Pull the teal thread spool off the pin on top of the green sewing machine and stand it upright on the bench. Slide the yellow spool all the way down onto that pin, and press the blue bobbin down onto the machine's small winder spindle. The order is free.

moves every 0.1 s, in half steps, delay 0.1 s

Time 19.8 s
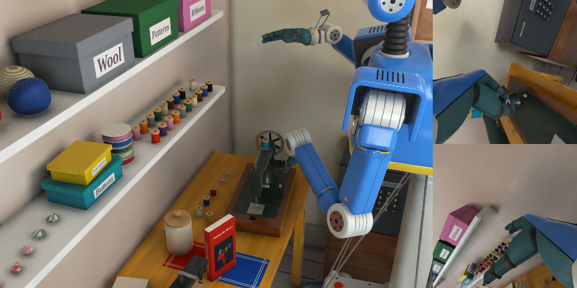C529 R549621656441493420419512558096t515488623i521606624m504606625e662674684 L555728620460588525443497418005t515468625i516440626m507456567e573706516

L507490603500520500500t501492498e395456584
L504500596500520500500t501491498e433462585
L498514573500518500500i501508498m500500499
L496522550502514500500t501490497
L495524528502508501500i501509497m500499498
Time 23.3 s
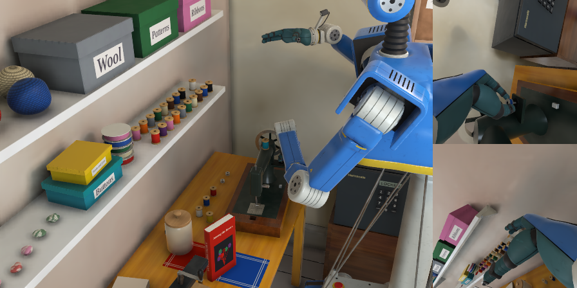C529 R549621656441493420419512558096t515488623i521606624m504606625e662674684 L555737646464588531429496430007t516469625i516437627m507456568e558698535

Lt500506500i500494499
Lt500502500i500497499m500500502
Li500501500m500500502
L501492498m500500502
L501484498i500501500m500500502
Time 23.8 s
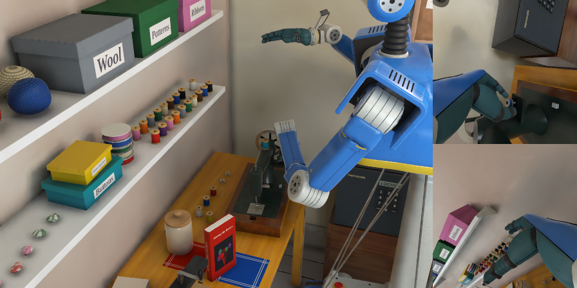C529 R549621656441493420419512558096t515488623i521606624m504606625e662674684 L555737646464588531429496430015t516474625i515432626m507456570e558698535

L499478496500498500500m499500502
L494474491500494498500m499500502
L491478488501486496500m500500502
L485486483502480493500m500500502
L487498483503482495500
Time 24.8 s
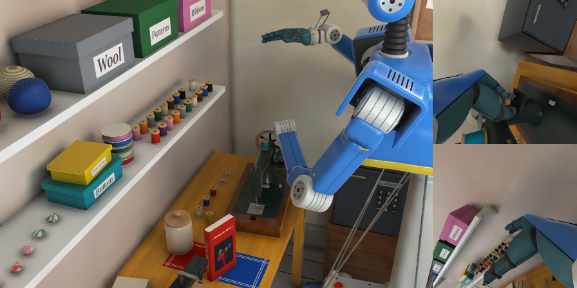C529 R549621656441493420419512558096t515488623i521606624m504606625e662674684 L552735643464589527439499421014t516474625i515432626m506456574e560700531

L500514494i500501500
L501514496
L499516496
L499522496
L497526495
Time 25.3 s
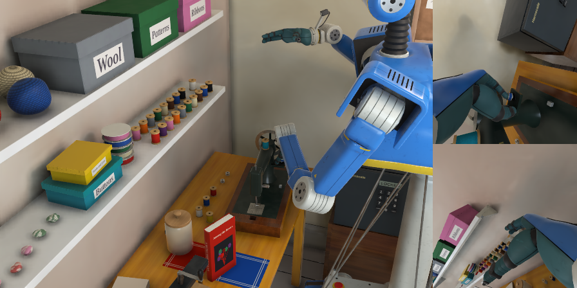C529 R549621656441493420419512558096t515488623i521606624m504606625e662674684 L552737643464589529439501421014t516474625i515434625m506456574e561700530

L497530495
hold
L496530493
Li500498501
hold
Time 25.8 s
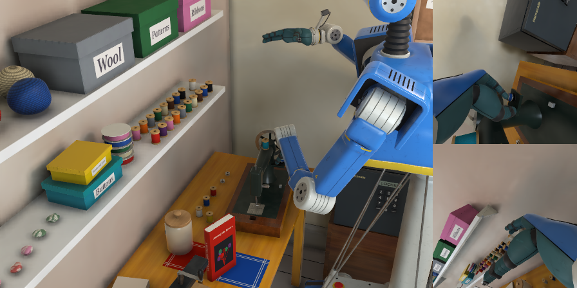C529 R549620655441493420419512558096t515488623i521606624m504606625e662674684 L552737643464588531439503421013t516474625i515435625m506456574e561701530

L496526493i500497502
L497518495
L497506495i501496502
L496490499
L496480501
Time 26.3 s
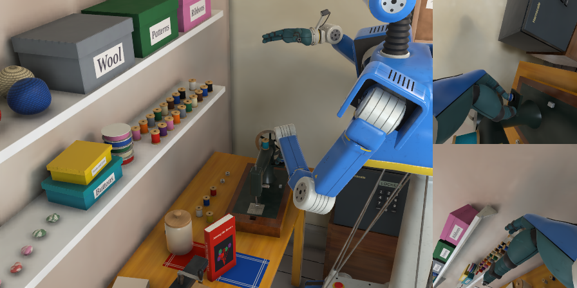C529 R549621656441493420419512558096t515488623i521606624m504606625e662674684 L552737643464589529439502421014t516474625i515433626m506456574e560700530

L499476502i500498500e499496511
L502480500i499501499e502498508
hold
hold
L501496498
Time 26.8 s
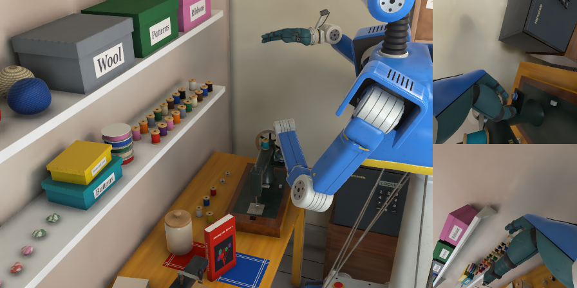C529 R549621656441493420419512558096t515488623i521606624m504606625e662674684 L552733643464589528439500421014t516474625i515433626m506456574e560700532

hold
hold
hold
L505498503t499494500i500506500
L508498508
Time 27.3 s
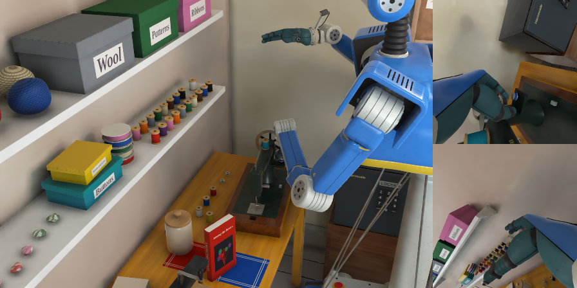C529 R549621656441493420419512558096t515488623i521606624m504606625e662674684 L552733643464589528439500421013t515473625i515434626m506456574e560700532

L512498514t500494500i501506500
L514498515t500494500i501506500
L514498513t500495500i500505500
L511498510t500495498i500506498
Lt501486495i502514495m500500497
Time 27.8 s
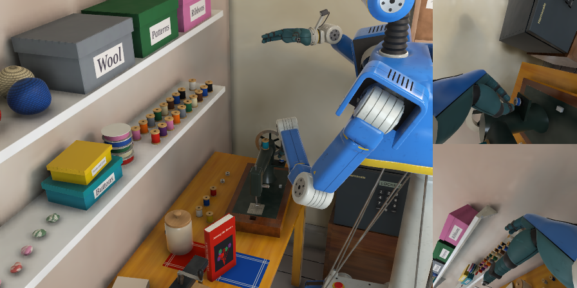C529 R549621656441493420419512558096t515488623i521606624m504606625e662674684 L555733647464589528439500421000t515464624i516443625m506456574e561700535

L502498500t500499500i500501500m500501500
L501504498m500500501
L501510496
L499514496
L499516496i500499500
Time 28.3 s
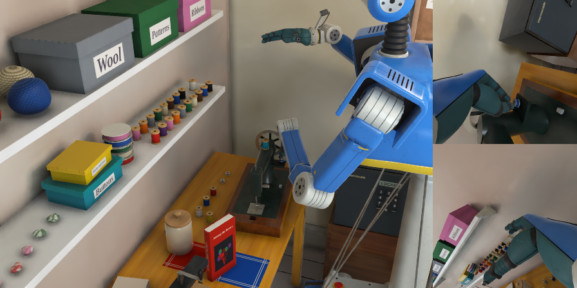C529 R549621656441493420419512558096t515488623i521606624m504606625e662674684 L555735647464589528439500421000t515463624i516444625m506456574e562700535

L501516498
L501514498
L501516498
L501518498
L501520498
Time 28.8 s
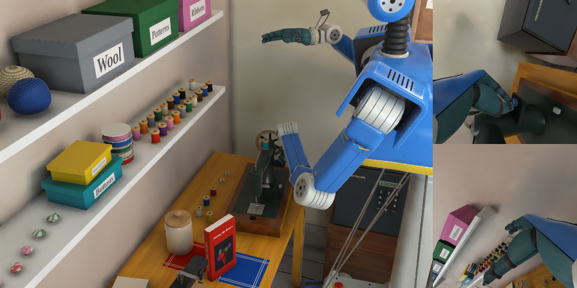C529 R549620656441493420419512558096t515488623i521606624m504606625e662674684 L555738647464589529439501421000t513464625i516445625m506456575e562700535

L500524498t503499500
L499528496t504498500i500498501
L497530497
L497530497t506497499i500497501
Li500499501
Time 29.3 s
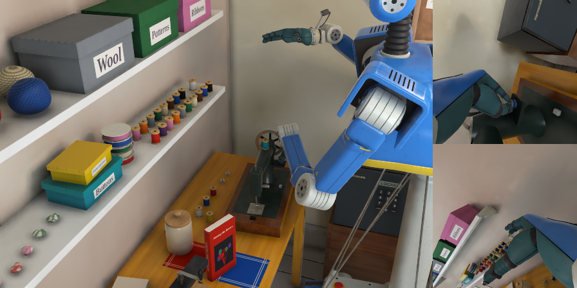C529 R549620655441493420419512558096t515488623i521606624m504606625e662674684 L555739647463588529439501421000t508464624i516441626m506456575e563700535

Lt511497500i500501500
L497522497t513505501i499495500
L497514497t514508501i499493499
L499504496t515509501
L499488496t515509501i500497499
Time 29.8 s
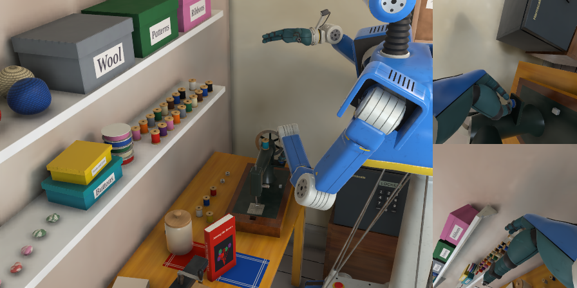C529 R549621656441493420419512558096t515488623i521606624m504606625e662674684 L555739647463588529439500421005t513466623i515435626m506456575e563700535

L501472496t513509502
L501460496t508508502i500501500
L503452495t497502501e498498507
L503462495t491498500
L503472497t491496500
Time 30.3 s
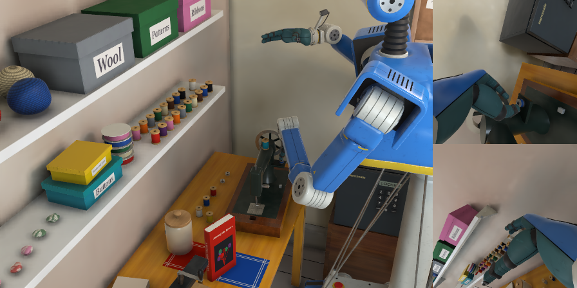C529 R549621656441493420419512558096t515488623i521606624m504606625e662674684 L555731647464589528439500421013t521474625i515435626m506456575e561700535

hold
hold
hold
L501496498
hold
hold
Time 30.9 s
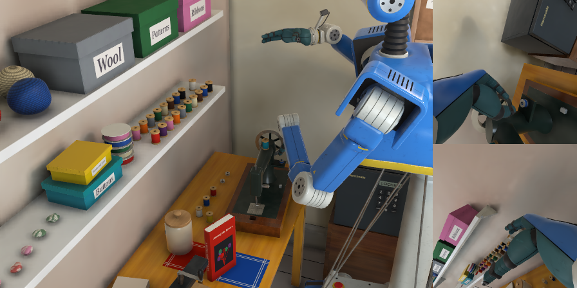C529 R549621656441493420419512558096t515488623i521606624m504606625e662674684 L555729647464589528439500421010t516471625i515435626m506456575e561700535

hold
L504490493500504500500t500510500i500490500
L506480484500510500500
L503464470500518502500i500492500e466486480
L495448456500524502500e436470467
L482432445500530500500e420458460
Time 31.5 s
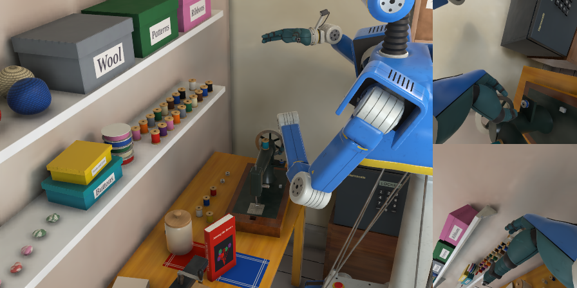C529 R549621656441492420419512558096t515488623i521606624m504606625e662674684 L556725643466589531432500426024t516480625i515426626m506456575e555697531

L466422440500532500500
L451422454500534500500
L446430472500534500500
L447448493500532500500
L454468505502528500500
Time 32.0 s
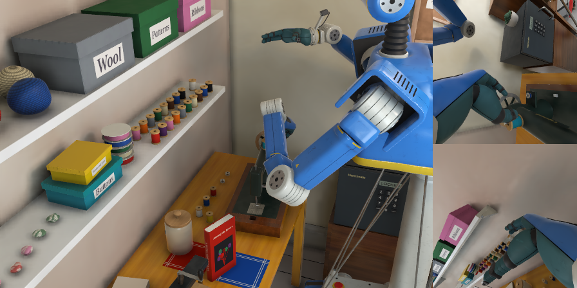C529 R549621656441493420419512558096t515488623i521606624m504606625e662674684 L546707633475589539415499448024t516480625i515426626m506456575e538685527

L468488512502518500500
L484500510500510500500
L495502503
hold
L501498498
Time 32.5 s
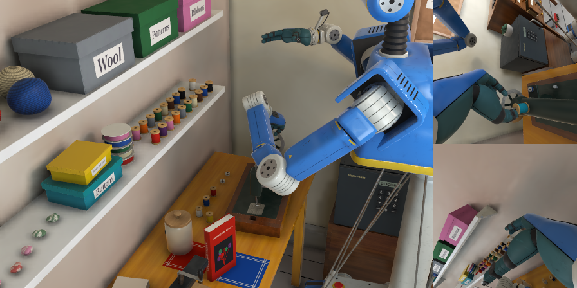C529 R549621656441493420419512558096t515488623i521606624m504606625e662674684 L540706636481589542409500459024t516480625i515426626m506456575e535682530

hold
hold
L499506502
L498514507
L495526512
L493532514
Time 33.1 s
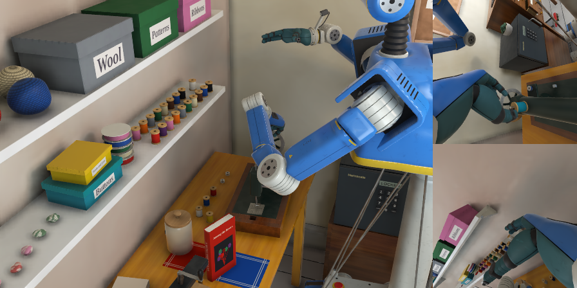C529 R549621656441493420419512558096t515488623i521606624m504606625e662674684 L539709637480588542409500458024t516480625i515426626m506456575e536682531

L493534514
L493528512
L496520509
L498514507
hold
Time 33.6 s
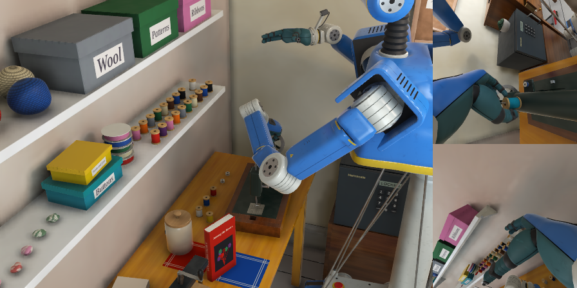C529 R549621656441493420419512558096t515488623i521606624m504606625e662674684 L538716641480589542409500458024t516480625i515426626m506456575e537683534

hold
hold
Lt500493500i500506500
hold
L501498498i500506500
Lt500495500i500506500
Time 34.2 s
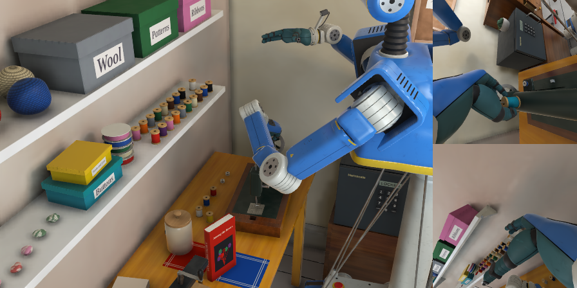C529 R549621656441493420419512558096t515488623i521606624m504606625e662674684 L538716641480588542409500458015t516474625i516431626m506456575e537683534

Lt500495500i500506500
Lt499495500i500506500
Lt499498500
Lt500496499i500505499m500500499
Lt501492497i501508497m500500497
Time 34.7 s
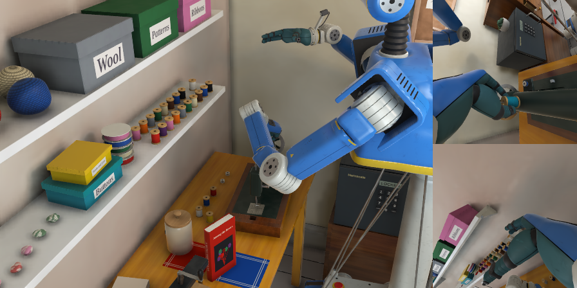C529 R549621656441493420419512558096t515488623i521606624m504606625e662674684 L538716641480588542409500458010t515471625i515436626m506456574e538683534

Li501508497
Lt501490497i501510497m500500497
Lt501490498m500500497
L501492498m500500497
L501486498m500500497
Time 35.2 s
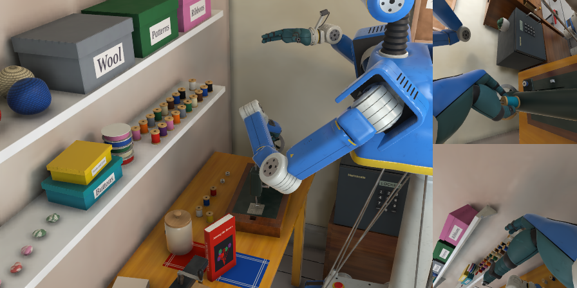C529 R549621656441493420419512558096t515488623i521606624m504606625e662674684 L538716641480588542409500458009t515471624i515437625m506456570e537683534

L501474498
L501462498m500500497
L501450498
L501444498
L501446498m500500497
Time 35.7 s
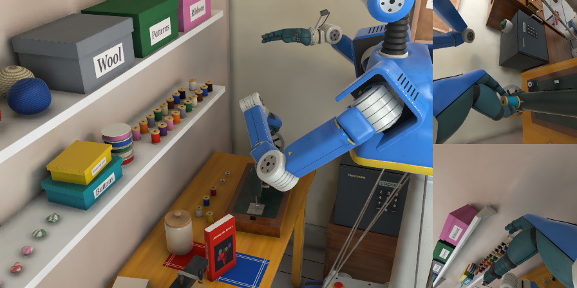C529 R549621656441493420419512558096t515488623i521606624m504606625e662674684 L538707641480588542409500458009t515471624i515437626m506456566e535680535

L501450498
L501462498
L501474498m500499498
L501484498
hold
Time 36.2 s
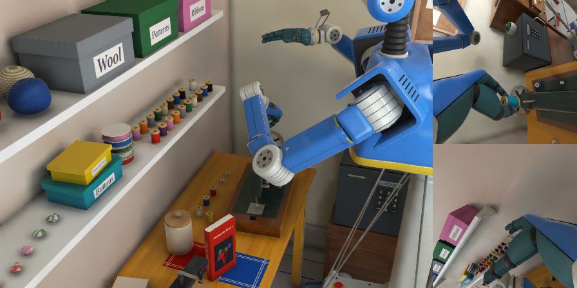C529 R549621656441493420419512558096t515488623i521606624m504606625e662674684 L538699641480588542409500458010t515471624i515437626m507455563e533677536

hold
hold
L501494487
L502492477500498500500
L505494455500494500500
L511500435500490500500
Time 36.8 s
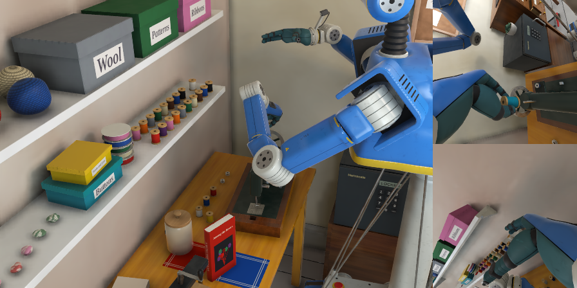C529 R549621656441492420419512558096t515488623i521606624m504606625e662674684 L538698638480588542409500457010t515471624i515437626m507455563e532678532

L516512416500490500500
L519528402500488500500
L520542398500488500500e539538400
L519550402500488498500e547536400
L515556405498490499500e550526403
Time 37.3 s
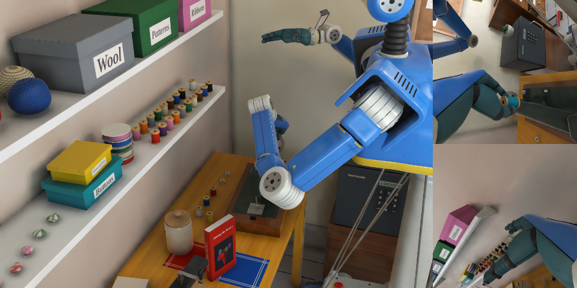C529 R549621656441493420419512558096t515488623i521606624m504606625e662674684 L541705616476588540414500449010t515471624i515437626m507455563e540686508

L510560409498490500500e554516402
L504564410498492500500e556510403
L500568409498492500500
L494568411498490500500
L488570412500490500500
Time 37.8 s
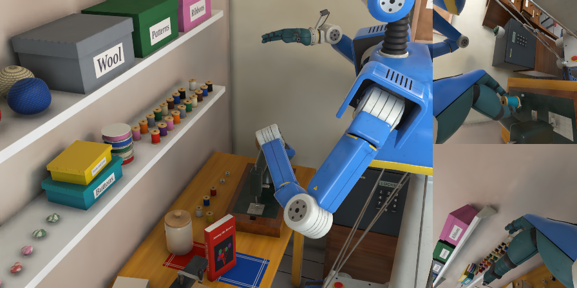C529 R549621656441493420419512558096t515488623i521606624m504606625e662674684 L543721594473589537419499442010t515471624i515437626m507455563e554688484

L483570416500490500500
L479572419500490500500
L474572422498490500500
L471576425498490500500
L466576430498488500500e535496475
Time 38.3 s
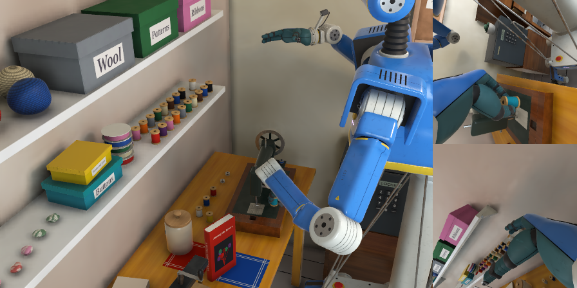C529 R549621656441493420419512558096t515488623i521606624m504606625e662674684 L537740573470589534424499435010t515471624i515437626m507455563e565685469

L465578435498488500500e531504484
L470576448500488500500
L476572461500490500500
L484562477
L490554486498496500500
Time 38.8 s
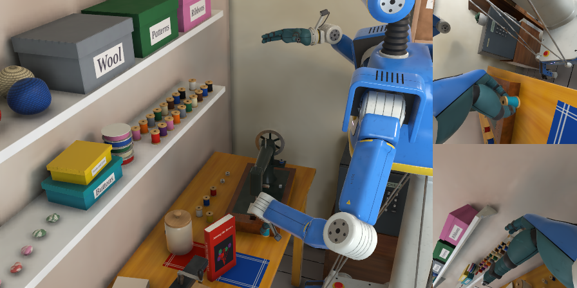C529 R549621656441493420419512558096t515488623i521606624m504606625e662674684 L529759560467589530431499428010t515471624i515437626m507455563e571687468

L497540495500498500500
L501532498
L504524499
L502516500
L502508500
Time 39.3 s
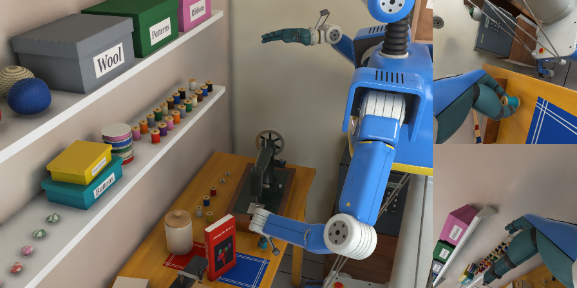C529 R549621656441493420419512558096t515488623i521606624m504606625e662674684 L529769559467590530431499427010t515471624i515437626m507455563e571690471

hold
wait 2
Lt500495499i501505499
Lt500501500i500501500
Lt500502500i500498500
Lt500504500i500496500
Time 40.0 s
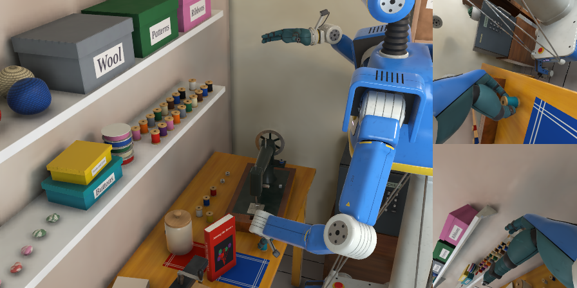C529 R549621656441493420419512558096t515488623i521606624m504606625e662674684 L529770559467590530431499427012t515472625i515436626m507455563e571690472

Lt500508500i500491500m500500502
Lm500503504
Lt500504500m500502507
Lm500502508
Lm500500506
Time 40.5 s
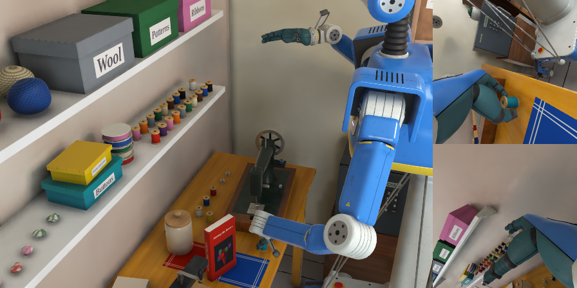C529 R549621656441493420419512558096t515488623i521606624m504606625e662674684 L529770559467590530431499427022t515479625i515427626m507457569e571690472

Lm500499505
L501492498i500501500
L503482497
L507464494t500501500i500499500
L510442491
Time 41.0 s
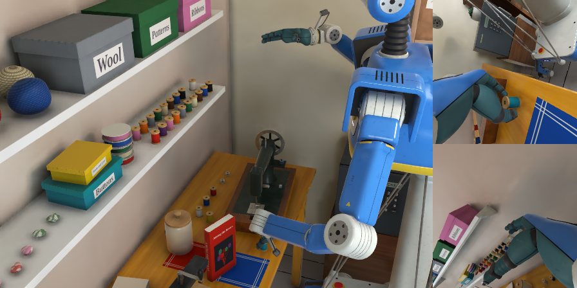C529 R549621656441493420419512558096t515488623i521606624m504606625e662674684 L529766559467590530431499427022t515479625i515427626m507456574e572689470

L500426494500492500500
L480418501500478500500
L452422516500468500500
L427434531500464500500
L413448547502462500500
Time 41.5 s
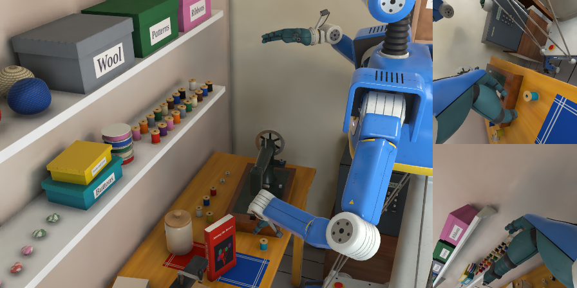C529 R549621656441493420419512558096t515488623i521606624m504606625e662674684 L521749561462590523446499416024t515480625i515426626m507456574e569684466

L407462556502462500500
L412476568502464500500
L419486578500464500500e464540587
L429498588500462500500
L438508596500460502500
